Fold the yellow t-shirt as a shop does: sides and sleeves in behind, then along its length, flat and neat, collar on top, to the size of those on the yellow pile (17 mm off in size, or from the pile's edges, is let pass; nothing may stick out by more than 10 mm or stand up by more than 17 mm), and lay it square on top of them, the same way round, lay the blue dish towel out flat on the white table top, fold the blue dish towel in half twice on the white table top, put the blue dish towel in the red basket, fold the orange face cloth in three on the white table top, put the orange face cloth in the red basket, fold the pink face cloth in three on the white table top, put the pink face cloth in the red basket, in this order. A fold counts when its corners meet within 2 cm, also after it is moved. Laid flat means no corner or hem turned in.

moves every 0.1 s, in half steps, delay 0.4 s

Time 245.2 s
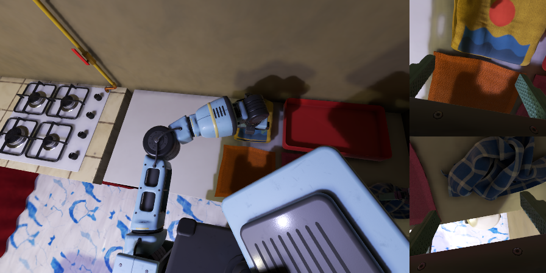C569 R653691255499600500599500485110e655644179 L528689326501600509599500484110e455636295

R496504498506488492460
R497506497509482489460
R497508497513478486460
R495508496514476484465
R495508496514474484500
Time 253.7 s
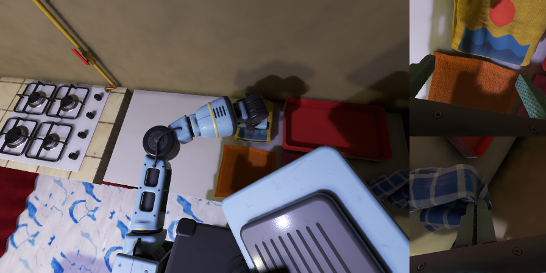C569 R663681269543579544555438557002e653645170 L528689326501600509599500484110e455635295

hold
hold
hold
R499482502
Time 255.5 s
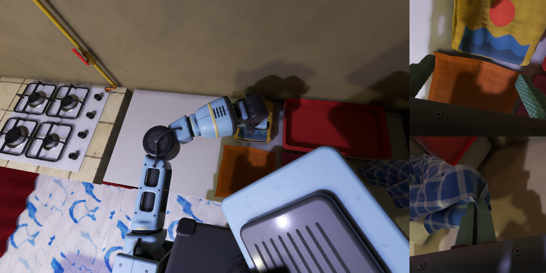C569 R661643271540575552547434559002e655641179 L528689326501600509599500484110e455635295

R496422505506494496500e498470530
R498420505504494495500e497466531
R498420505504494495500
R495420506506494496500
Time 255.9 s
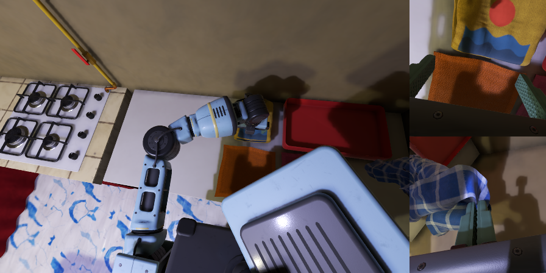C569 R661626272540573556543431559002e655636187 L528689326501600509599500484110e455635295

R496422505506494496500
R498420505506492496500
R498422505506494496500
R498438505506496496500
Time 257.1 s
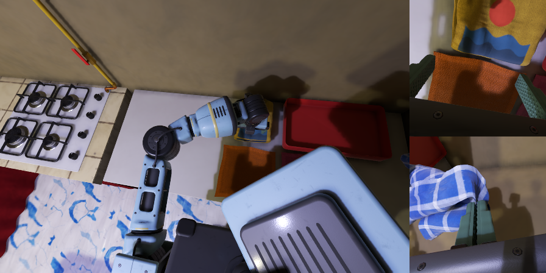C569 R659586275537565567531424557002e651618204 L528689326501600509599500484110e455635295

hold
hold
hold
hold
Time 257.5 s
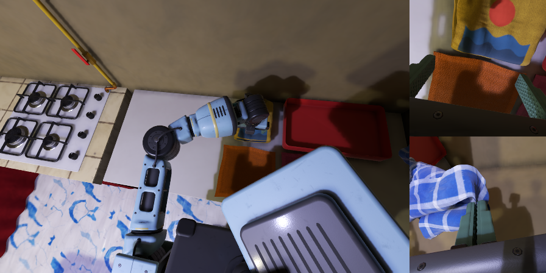C569 R659586275537565567531424557002e651618204 L528689326501600509599500484110e455635295

hold
hold
hold
hold
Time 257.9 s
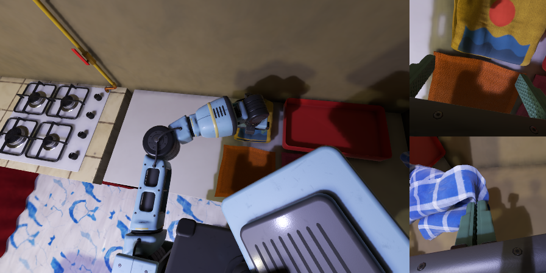C569 R659586275537564567531423556002e651618204 L528689326501600509599500484110e455635295

R485500504500498500500 L486490498504506502500
R467498509502494501500 L468480494507514503500
R447496516502492501500 L449468492510522502500
R436496520500490500500 L439462490513528506500
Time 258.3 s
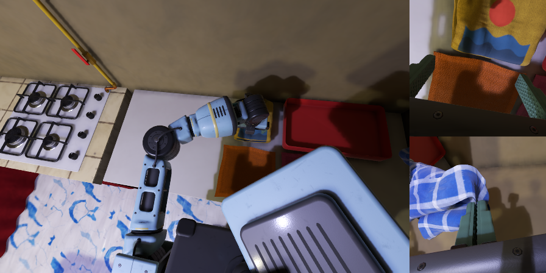C569 R659586275537564567531423556002e651618204 L528689326501600509599500484110e455635295

R431498522501490498500 L434458490515532507500
R431498522501490498500 L434458490513532506500
R434496521502488501500 L432458489513530506500
R431496522502488501500 L435458488515530507500e430470479
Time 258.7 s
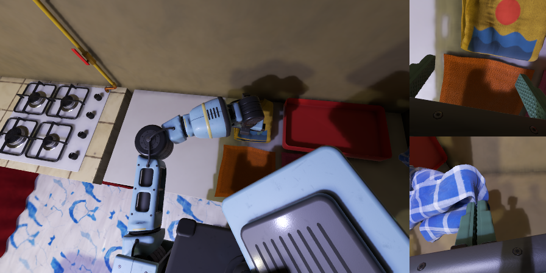C569 R653586277535564569529423556002e651617205 L521685325501599514597503475110e447633295

R434498521502490501500 L439458490514530508500
R434498521501490498500e487484525 L441458489514530508500
R434496521501488498500e486480520 L441458489514528508500
R432496520502488501500 L443458490516528507500
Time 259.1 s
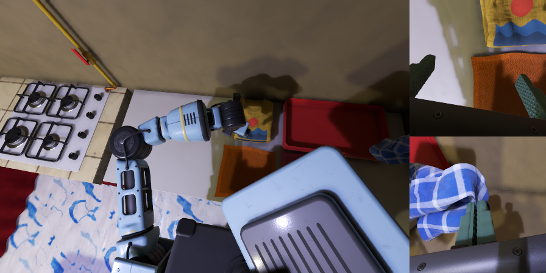C569 R638585282530563572524422558002e649615211 L507676323501597524588511454110e432628292

R435498519502490501500 L448458490516528509500
R437498518502490501500 L450460489517528510500
R437500518500490500500 L452460489517528510500
R435500517501490498500 L455458488517526510500
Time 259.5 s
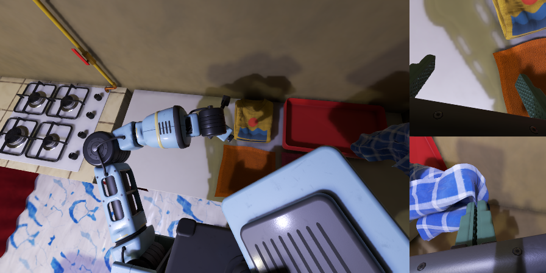C569 R624584286525562574519422559002e646611216 L494667320502594535575521437110e418622287

R435498517503490499500 L459458488519526511500
R438498516502490501500e479482521 L463460490519526511500
R440498517502490501500 L466458489519524511500
R441498515503492499500 L466458487520524514500
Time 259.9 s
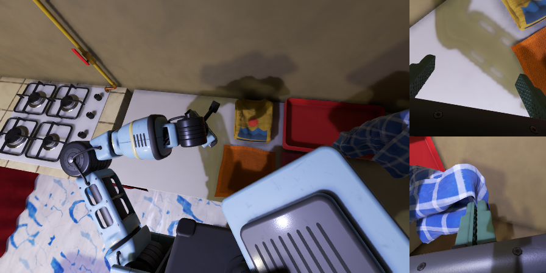C569 R610584290519562576515421560002e642608222 L483658318505589546558535427110e405620280

R441500515503492499500 L468458488520524514500
R441500515502490501500 L469458490521524512500
R441500515502490501500 L470458489521524512500
R441500515502492501500 L473460488521524512500
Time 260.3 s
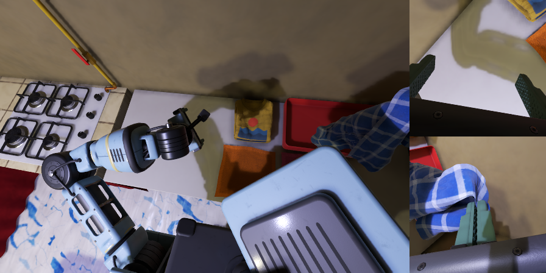C569 R596583294514561578511420560002e638605227 L475649316508582557540550423110e396619273

R441500515503492499500 L474460488521524512500e464504458
R441500515503492499500 L474458488521524512500
R443500514502492501500e472484518 L473458488521524512500
R443500514500492500500 L473460486523524513500
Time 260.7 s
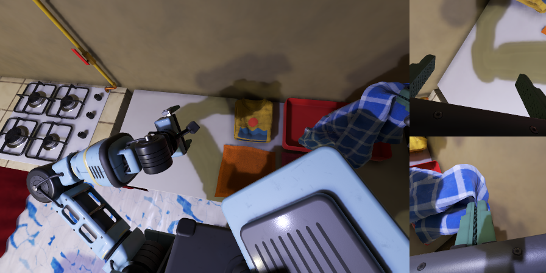C569 R583584297509559580507420559002e632602234 L468640313512572568521565427110e388620265

R441500513503490499500 L475458487523522513500
R441500513503490499500 L475460487521522512500
R456500511 L480468491516518507500
R470500508500496500500 L485478493511512505500
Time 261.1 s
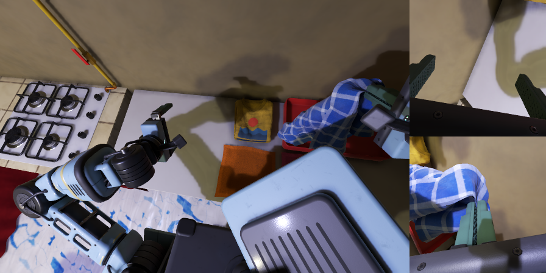C569 R572584300505558581503419558002e626599239 L463632311518563575504576435110e380622256

R485500504 L495490496505506502500
L501496498
hold
L499500502500500500500
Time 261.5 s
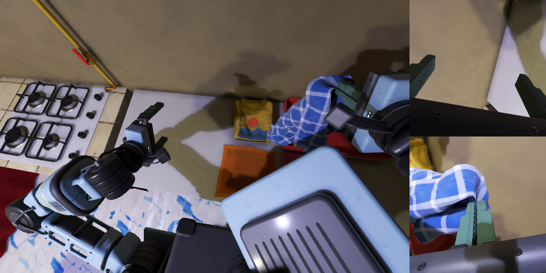C569 R559584303500558582499418558002e620597243 L457623308527552581486586450110e374626247

hold
hold
hold
hold
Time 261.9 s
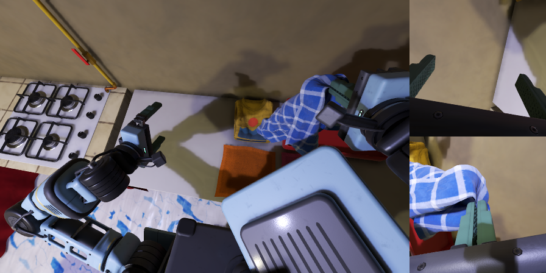C569 R557584304499558582499418558002e618597244 L456621307528550582484587453110e373627246

B500502500
B500504500
L498500499 B499508500
B499511500
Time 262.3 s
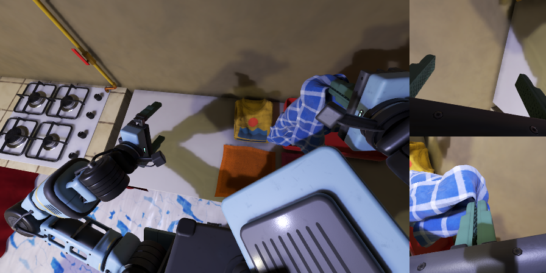C569 R557584304499558582499418558002e618597244 L456621307529550582484587453110e373627246

B499514500
B499517500
B498520500
B498523500
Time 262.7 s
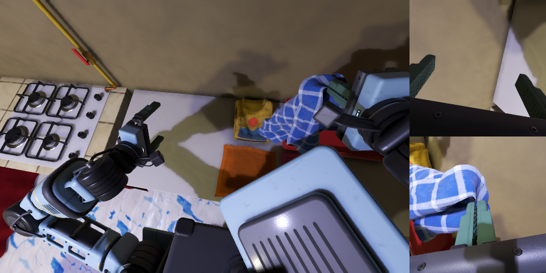C569 R556584304499558582499418558002e617597244 L455621307528550582484587453110e371627246

B498526501
B498528501
B498530500
B498532500
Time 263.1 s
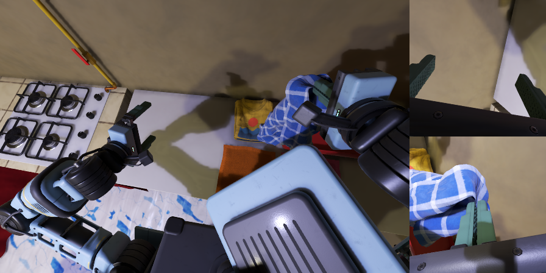C569 R549584305499558582499418558002e610597245 L448621308528550582484587453110e364627246

B497534500
B497536500
B497537500
B497538501
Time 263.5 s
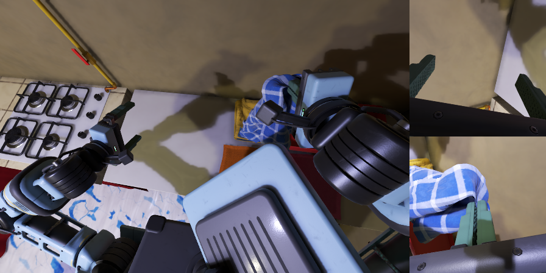C569 R536584306499558582499418558002e598597246 L435621309528550582484587453110e352627247

R500500500 B497539501
B497540500
B497540500
B497539500
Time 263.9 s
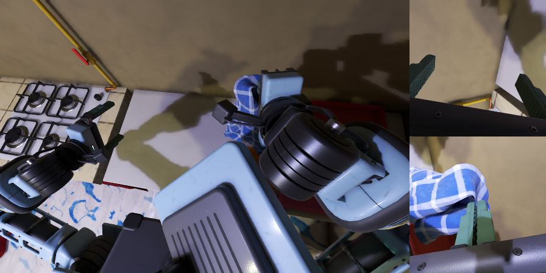C569 R521584307499558582499418558002e582597247 L420621310528550582484587453110e337627248

B497539501
B497538501
B497538500
B497536500
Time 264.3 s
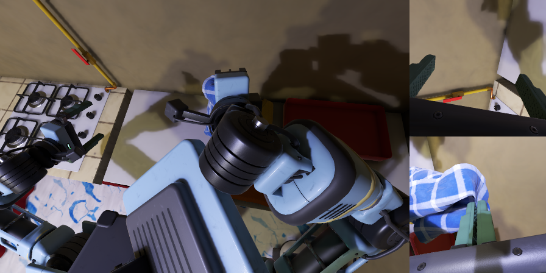C569 R506584308499558582499418558002e565597249 L405621311528550582484587453110e320627250

B498535500
B498533500
B498531500
B498529501
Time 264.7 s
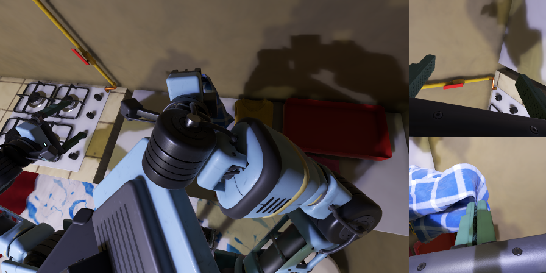C569 R487584310498558582499418558002e548597250 L386621313528550582484587453110e303627251

B498527501
B498525500
B498522500
B498518500
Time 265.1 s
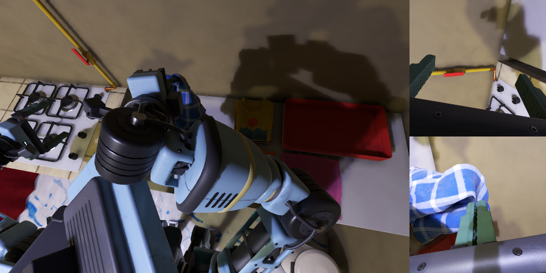C569 R474584311499558582499418558002e534597252 L373621314528550582484587453110e288627252

B499515500
B499512500
B499510500
B500506500
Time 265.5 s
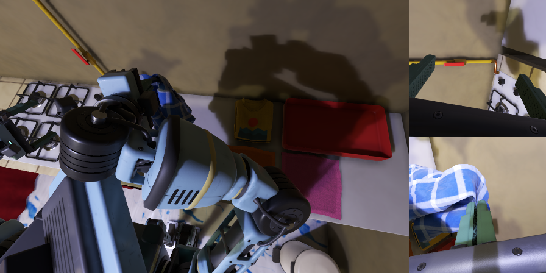C569 R461584312498558582498418558002e523597253 L360621315528550582484587453110e277627253

B500503500
hold
hold
hold
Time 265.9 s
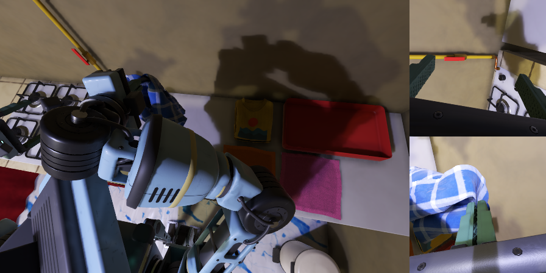C569 R456584312498558582499418558002e517597253 L355621315528550582484587453110e272627253

hold
hold
hold
hold
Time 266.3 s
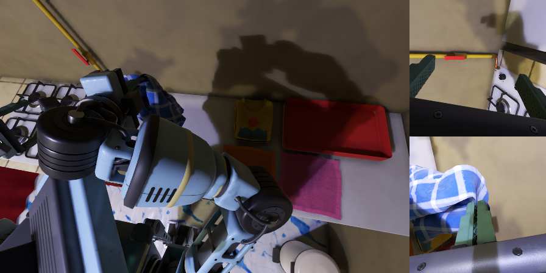C569 R455584312498558582499418558002e517597253 L354621315528550582484587453110e271627253

hold
hold
hold
hold
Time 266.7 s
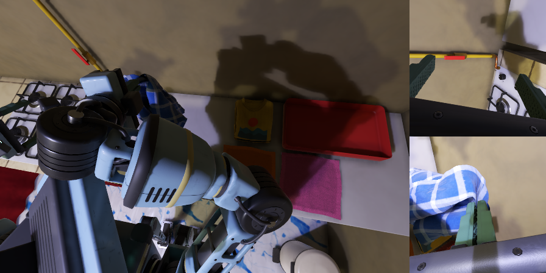C569 R455584312498558582499418558002e517597253 L354621315528550582484587453110e271627253

hold
hold
hold
hold
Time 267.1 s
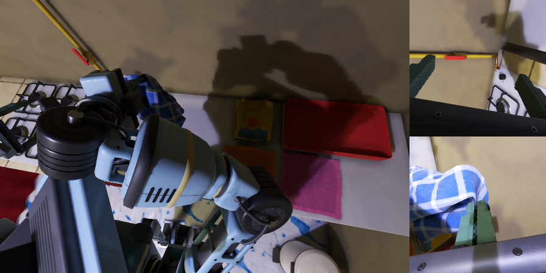C569 R455584312498558582499418558002e517597253 L354621315528550582484587453110e271627253

hold
hold
hold
hold
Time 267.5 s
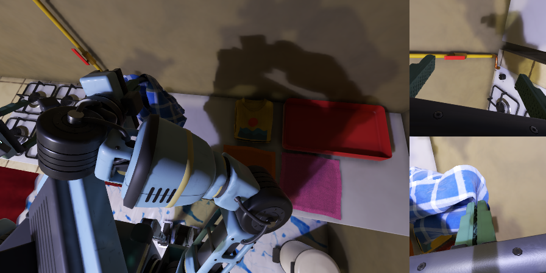C569 R455584312498558582499418558002e517597253 L354621315528550582484587453110e271627253

L503500499
L516496494503508499500
L533492486503516497500
L547490478507524494500
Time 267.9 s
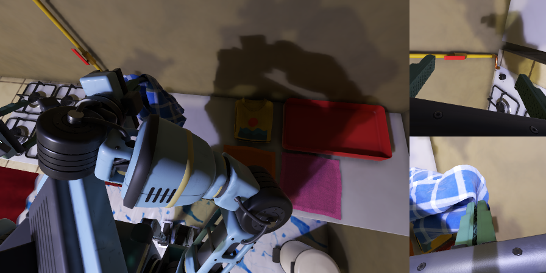C569 R455584312498558582499418558002e517597253 L354621315528550582484587453110e271627253

L561488471510530493500
L567486469510532493500
L567484469510534493500
L567484469508534493500
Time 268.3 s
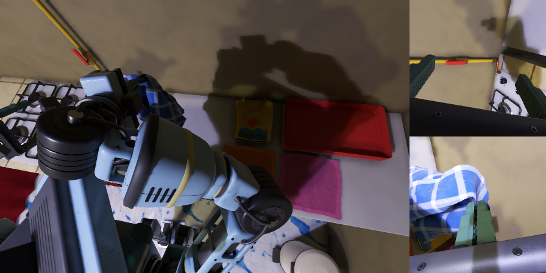C569 R455584312498558582499418558002e517597253 L357620314533549581482587455110e271627253

L565486468508532493500e508492512
L566486466510532493500e509488513
L563486467510532493500
L551488475507526494500
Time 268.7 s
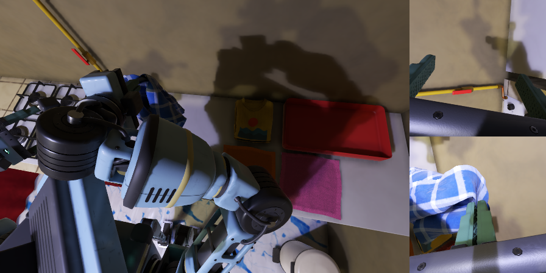C569 R455584312498558582499418558002e517597253 L371618307553541574477591466110e272626255

L534492483504518495500
L518496490503510497500
hold
hold
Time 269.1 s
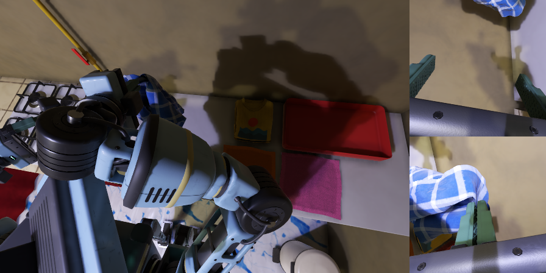C569 R455583312498558582499418558002e517597253 L385615300571534562475594477110e275624259

hold
hold
L504508502493500497500
L509518504484498491500
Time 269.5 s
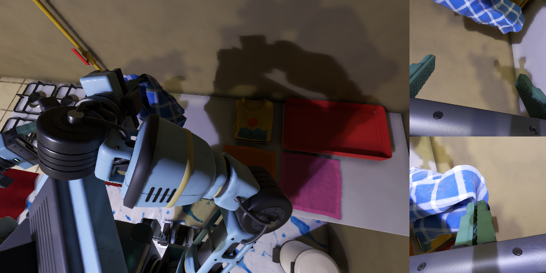C569 R455584312498558582499418558002e517597253 L390613297577531556475595482110e276624261

L514530508476498485500
L517536510471498482500
L519538511469498482500
L519538511469498482500
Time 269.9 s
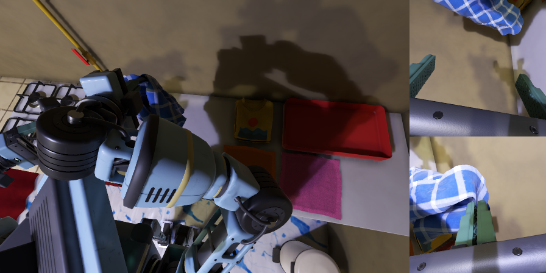C569 R455584312498558582499418558002e517597253 L390615298578531555477595479110e276624261

L517538510469498482500
L518538508467498481500
L520538509467498481500
L519538511469498482500
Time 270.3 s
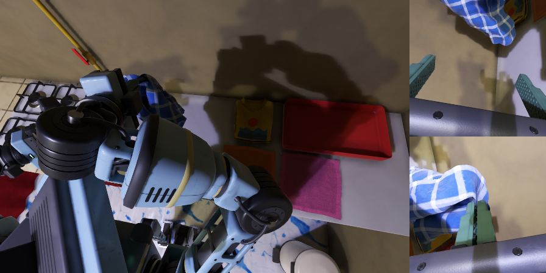C569 R455584312498558582499418558002e517597253 L394621300580532550488591461110e277627263

L519536511470498480500e504518511
L517536510470498480500e503514508
L517536510469498482500e505518513
L517538510469498482500
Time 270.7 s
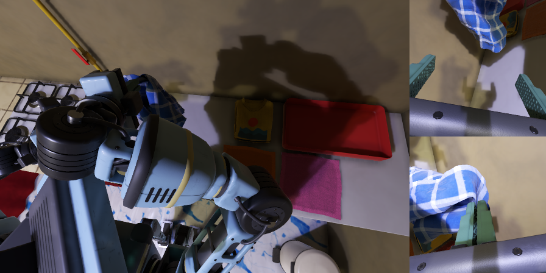C569 R455584312498558582499418558002e517597253 L398630302585532543502578438110e278631266

L519538511469500482500
L520536509469500482500
L519536511469498482500
L517536510470498480500
